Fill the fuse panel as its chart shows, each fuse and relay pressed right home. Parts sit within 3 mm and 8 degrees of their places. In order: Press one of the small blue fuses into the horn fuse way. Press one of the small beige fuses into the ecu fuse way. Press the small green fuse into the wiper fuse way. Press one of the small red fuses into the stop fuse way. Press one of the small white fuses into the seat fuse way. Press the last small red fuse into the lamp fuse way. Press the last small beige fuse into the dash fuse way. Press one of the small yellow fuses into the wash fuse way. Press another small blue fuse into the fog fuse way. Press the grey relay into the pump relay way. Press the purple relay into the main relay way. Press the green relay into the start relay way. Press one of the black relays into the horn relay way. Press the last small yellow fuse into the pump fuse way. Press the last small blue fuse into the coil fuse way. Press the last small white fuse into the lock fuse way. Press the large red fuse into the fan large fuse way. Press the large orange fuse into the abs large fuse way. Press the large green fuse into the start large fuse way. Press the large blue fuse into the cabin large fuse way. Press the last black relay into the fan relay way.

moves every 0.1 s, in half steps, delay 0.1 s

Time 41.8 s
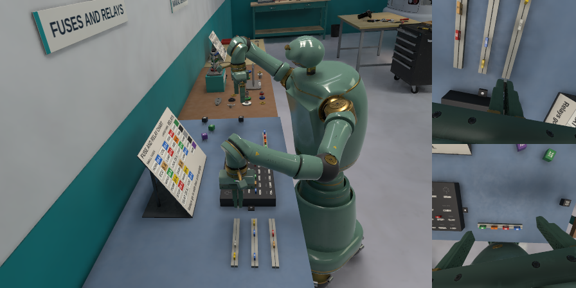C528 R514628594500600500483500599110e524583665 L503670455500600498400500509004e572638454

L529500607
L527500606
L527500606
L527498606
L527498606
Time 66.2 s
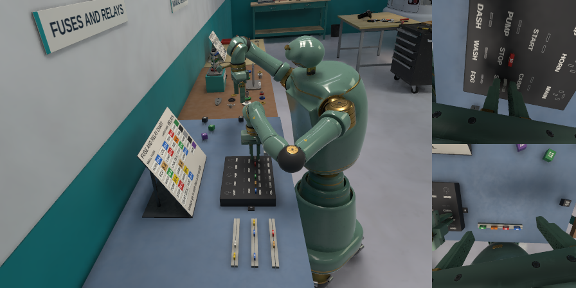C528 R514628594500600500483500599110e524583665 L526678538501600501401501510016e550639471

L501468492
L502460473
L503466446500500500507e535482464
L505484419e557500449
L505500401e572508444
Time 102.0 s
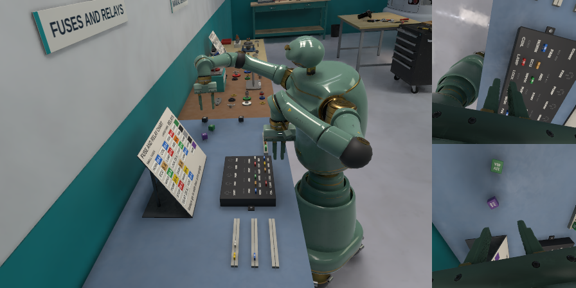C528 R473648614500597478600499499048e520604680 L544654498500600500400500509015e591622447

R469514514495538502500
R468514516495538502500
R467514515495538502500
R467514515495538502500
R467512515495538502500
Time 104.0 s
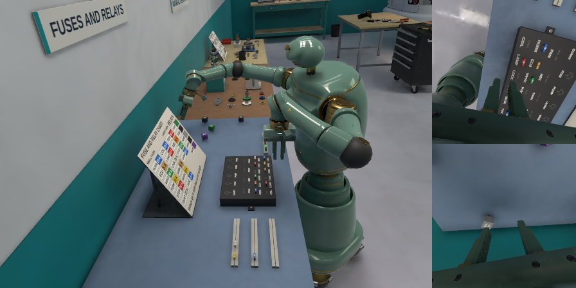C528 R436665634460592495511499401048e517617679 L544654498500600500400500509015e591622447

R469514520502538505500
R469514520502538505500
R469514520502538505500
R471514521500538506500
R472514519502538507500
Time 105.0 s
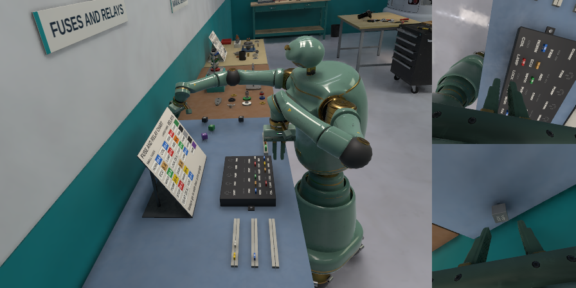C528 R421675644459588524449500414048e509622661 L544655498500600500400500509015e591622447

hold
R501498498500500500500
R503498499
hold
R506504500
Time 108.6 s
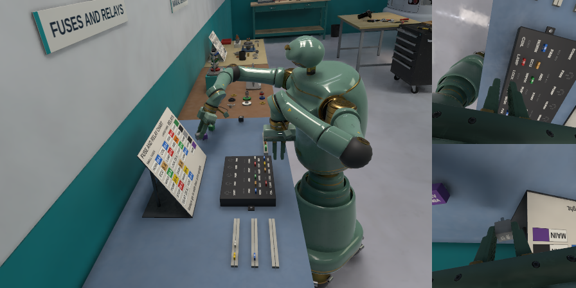C528 R465668577457588479544500410027e509616657 L544654498500600500400500509015e591622447

R546498417500462500500
R543496418498464499500
R541496417498464499500
R539496417500462500500
R539496418500462500500
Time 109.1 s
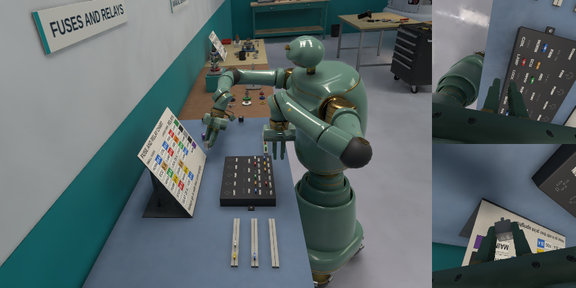C528 R476668556466588467570500429027e508617646 L544654498500600500400500509015e591622447

R539494418497464501500
R539494418497464501500
R539496418500462500500
R538496420500462500500
R538496420498464499500
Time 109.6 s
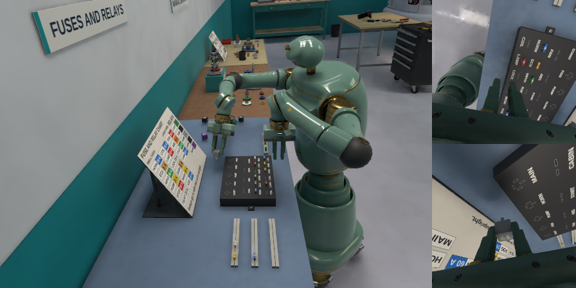C528 R486667533480588458591500458027e509619629 L544654498500600500400500509015e591622447

R538496420498464499500
R537500424497464501500
R534506432497468501500
R523518455500480500500
R510528480500490500500
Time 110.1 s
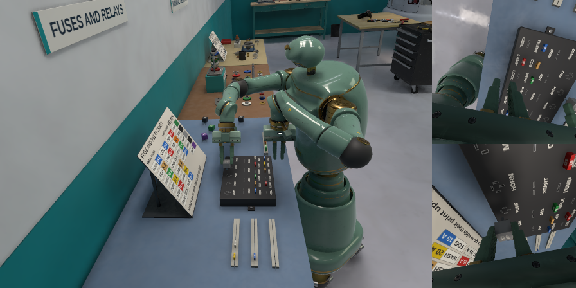C528 R495668513495588453599500488027e514621610 L544654498500600500400500509015e591622447

R501522496
hold
hold
hold
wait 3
R502496501
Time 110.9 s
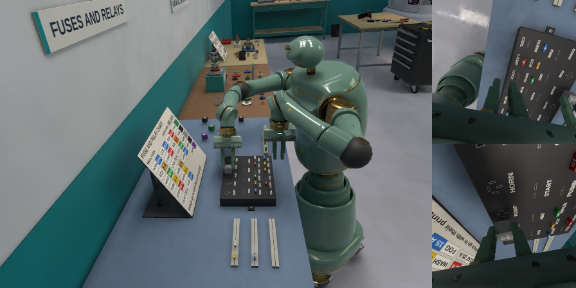C528 R495671511496588452600500491027e515624608 L544654498500600500400500509015e591622447

hold
hold
hold
R500500504
R503500510
R505502510502502501500
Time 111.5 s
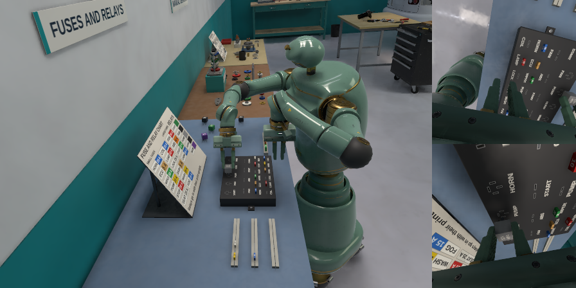C528 R495671512496588452600500491027e515624608 L544654498500600500400500509015e591622447

R502504507
R501508503
R502510501
R502510501
R500508500
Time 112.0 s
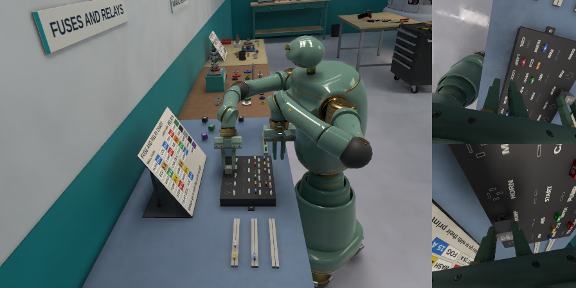C528 R496673513495588453599500490027e515625609 L544654498500600500400500509015e591622447

R500508500
R502510501
R501512503
R499512502
R499516502
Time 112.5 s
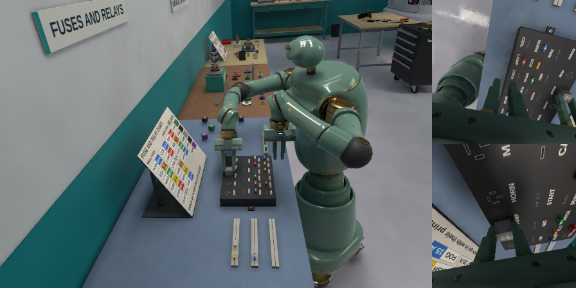C528 R496675513495588452599500490027e515626609 L544654498500600500400500509015e591622447

R499518502
R500520500
R500522500
R500524500 L498500499
hold
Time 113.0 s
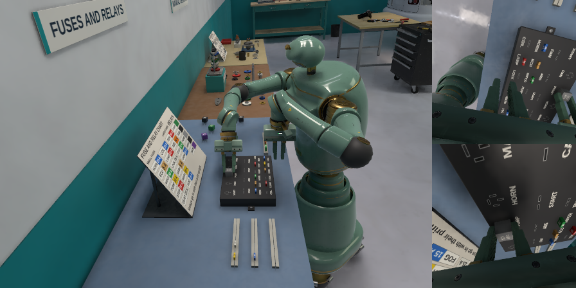C528 R496677513495588452600500490027e515627610 L544654498500600500400500509015e591622447

hold
R499506502
R501496503
R501494503
hold
hold
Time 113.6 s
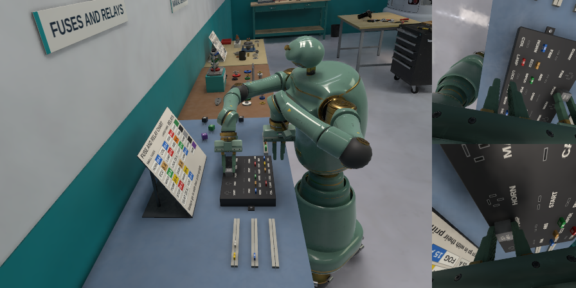C528 R496677513495588453600500490027e514627609 L543655498500600500400500509015e591622447

hold
R501496503500500500515
R499498502500500500511
R499500502
R502498501
R502478501
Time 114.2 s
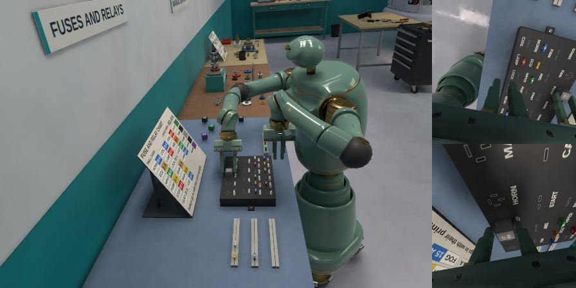C528 R495677513495588453599500490038e515627609 L544654498500600500400500509015e591622447

R501458503
R495452519503506499500
R487458540507514498510
R478476566509522499500
R472494588511530498500
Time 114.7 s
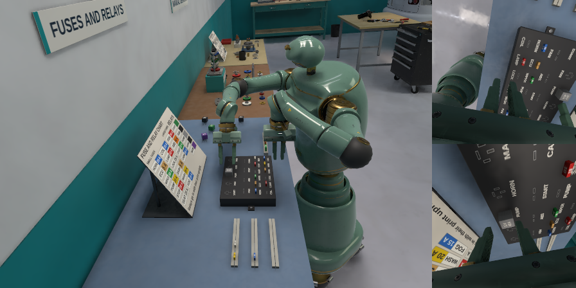C528 R494667519492590456599500483048e512619616 L544654498500600500400500509015e591622447

R468502597514534497500
R468504597515534495500
R468504597515534495500
R469506600514534492500
R469504600514534492500
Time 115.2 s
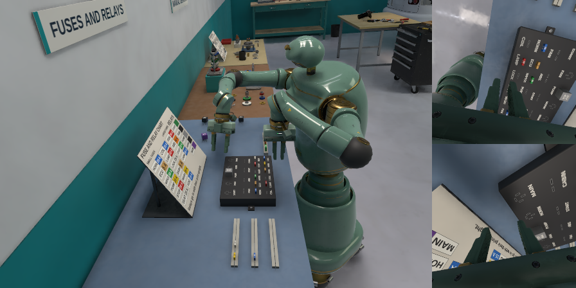C528 R485667545484594471588500453048e509614634 L544654498500600500400500509015e591622447

R469504600514534492500
R470504598512534492500
R470504598512534490500
R472504598512534490500
R472504598510534489500
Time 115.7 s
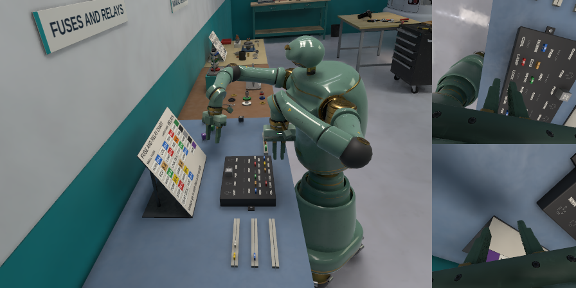C528 R478668569485598484571500430048e509611646 L544654498500600500400500509015e591622447

R472502598509534488500
R472504598509534488500
R473504597509534488500
R474506593509534488500
R475514585507532488500
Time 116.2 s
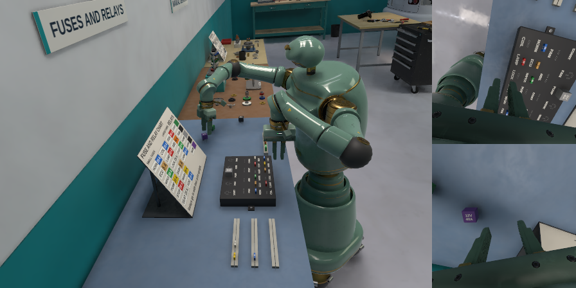C528 R471670596492600496545500411048e511610661 L544654498500600500400500509015e591622447

R479528573504526489500
R487536546502516494500
R495536519
R500522504502502501500
hold
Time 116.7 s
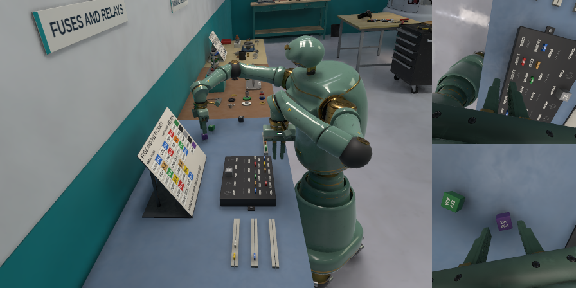C528 R466678612500600500527500404048e512615667 L544654498500600500400500509015e591622447

hold
hold
R504524500
R507546498501502498490
R504536500
